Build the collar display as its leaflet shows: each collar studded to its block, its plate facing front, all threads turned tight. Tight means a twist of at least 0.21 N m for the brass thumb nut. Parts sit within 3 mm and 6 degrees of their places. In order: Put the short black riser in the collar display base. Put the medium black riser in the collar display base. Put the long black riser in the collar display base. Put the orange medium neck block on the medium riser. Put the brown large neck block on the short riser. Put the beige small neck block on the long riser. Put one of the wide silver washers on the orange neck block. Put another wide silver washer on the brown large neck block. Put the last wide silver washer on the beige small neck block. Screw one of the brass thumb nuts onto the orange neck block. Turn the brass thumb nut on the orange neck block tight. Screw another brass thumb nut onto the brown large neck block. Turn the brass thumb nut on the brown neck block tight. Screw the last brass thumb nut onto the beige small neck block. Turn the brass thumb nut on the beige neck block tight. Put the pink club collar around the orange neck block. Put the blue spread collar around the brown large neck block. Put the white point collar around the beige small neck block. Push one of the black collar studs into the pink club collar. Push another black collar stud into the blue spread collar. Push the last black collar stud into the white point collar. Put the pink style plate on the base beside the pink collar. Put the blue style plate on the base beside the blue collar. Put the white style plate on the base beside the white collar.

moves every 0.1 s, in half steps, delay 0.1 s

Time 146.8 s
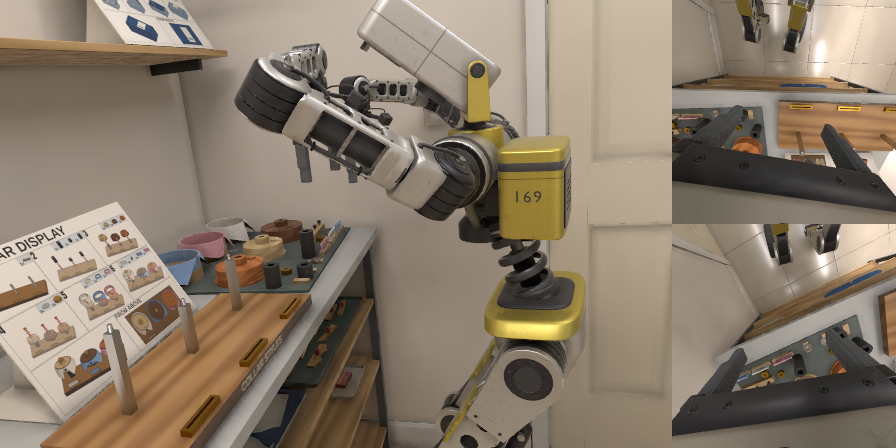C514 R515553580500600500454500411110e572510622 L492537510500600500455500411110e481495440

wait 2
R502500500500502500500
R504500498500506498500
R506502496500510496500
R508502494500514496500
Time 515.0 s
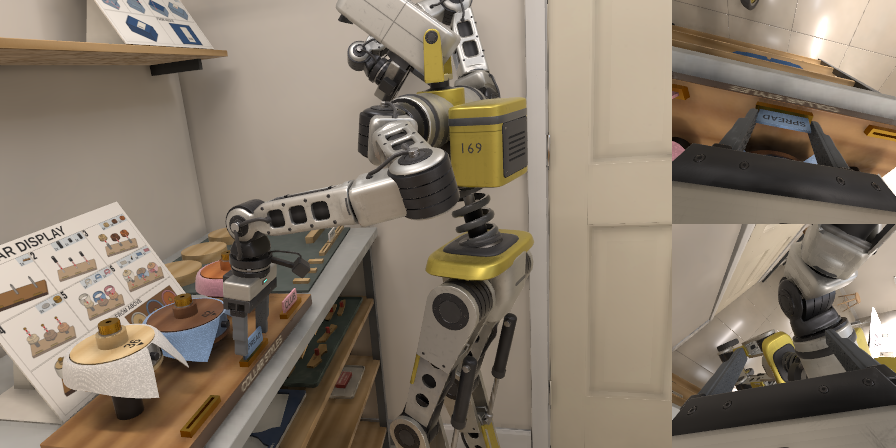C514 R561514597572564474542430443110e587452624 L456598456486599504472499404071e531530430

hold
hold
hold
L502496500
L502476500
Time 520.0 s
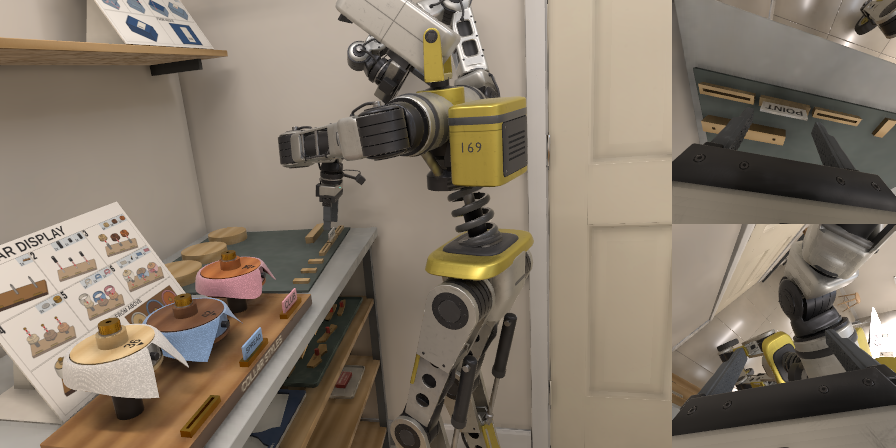C514 R561514597572564474542430443110e587452624 L488597631486599503479500402082e477529560

L500526500
L500514500
hold
hold
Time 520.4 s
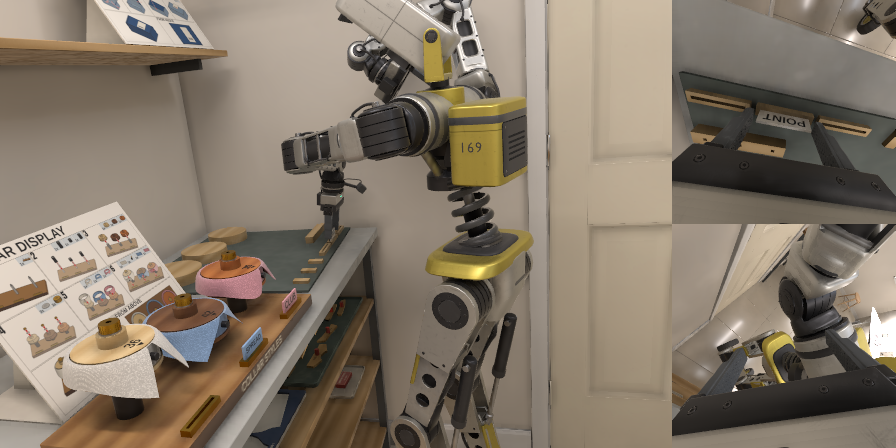C514 R560514597572564474542430443110e587452624 L488603631486599503479500402082e479532561

L500500500500498500460
L500500500500498500460
L500500500500500500460
L500500500500500500490
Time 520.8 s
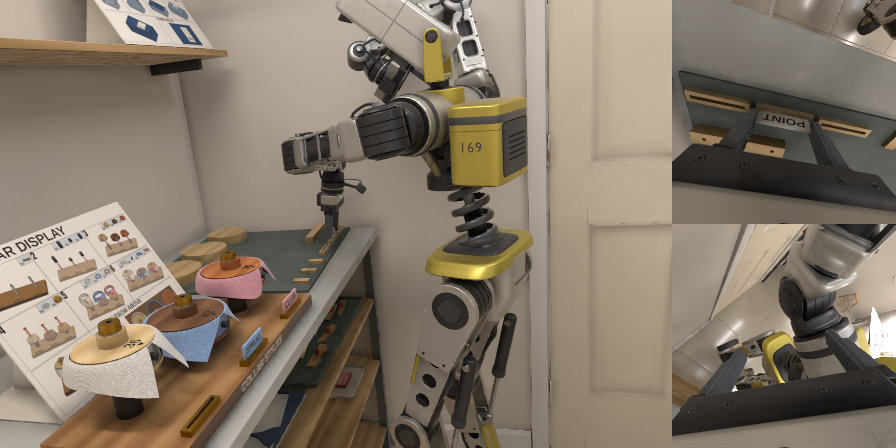C514 R561514597572564474542430443110e587452624 L488603631486599503479500402071e479532561

L500496500500500500490e498490500
L500478500500500500490
L498456494
L488446469
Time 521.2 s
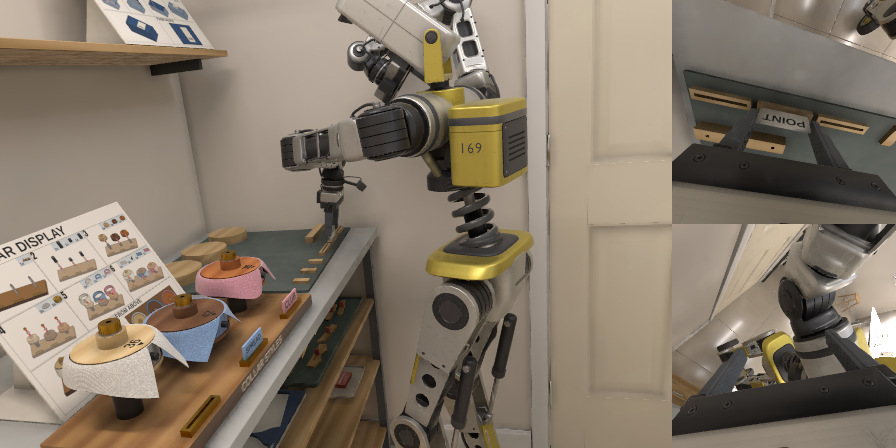C514 R561514597572564474542430443110e587452624 L488599631486599503479500402071e478530561

L476446439
L465454418e430466426
L462464406498502500500e433470418
L462470402e439476409
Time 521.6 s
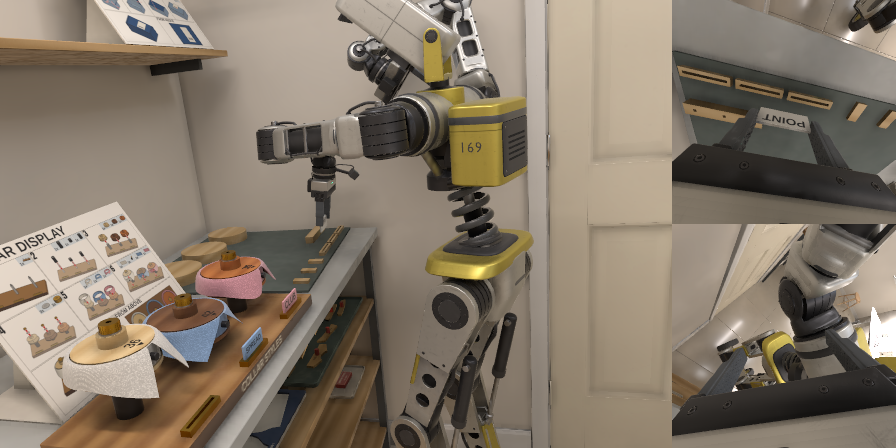C514 R560514597572564474542430443110e587452624 L482588617486599504479501402071e466523550

L460472402e447476409
L460472402e456478406
L462470400e464478402
L462470400e472480399
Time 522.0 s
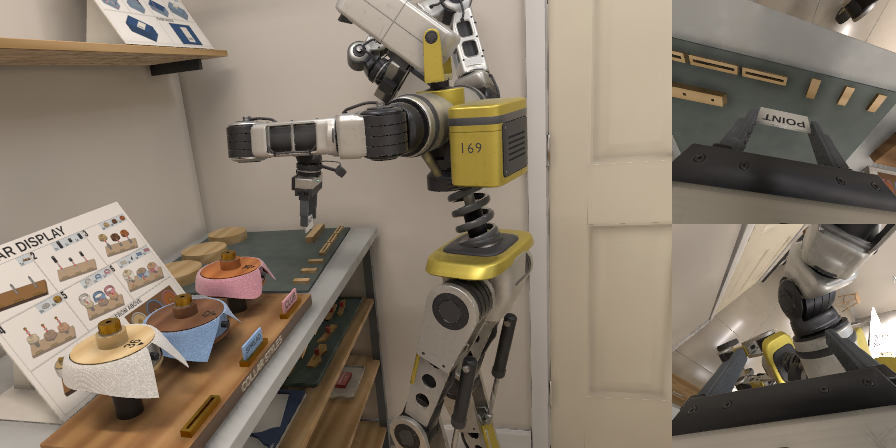C514 R560514597572564474542430443110e587452624 L474582595486599504478500402071e454518530

L460472402e480482395
L460470404500502500500
L460472402
L460470402
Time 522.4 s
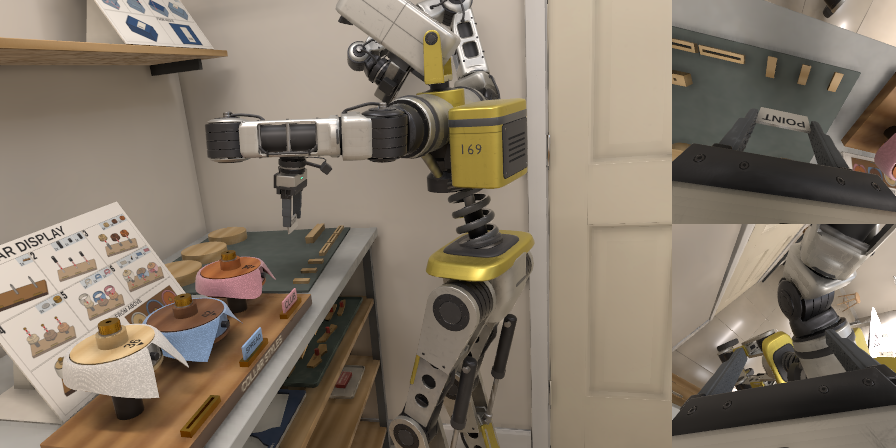C514 R560514597572564474542430443110e587453623 L465575574486599504477501403071e449514507

L460472402
L462472402498502498500
L462472402e534494394
L460470404
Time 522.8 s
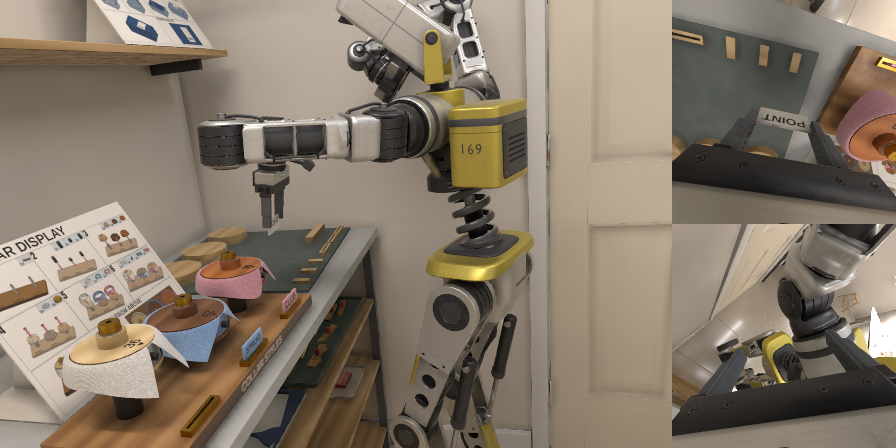C514 R560514597572564474542430443110e587453623 L456569552487599504476501403071e452514482

L460470404
L460470402
L462472402
L468478402498502502500
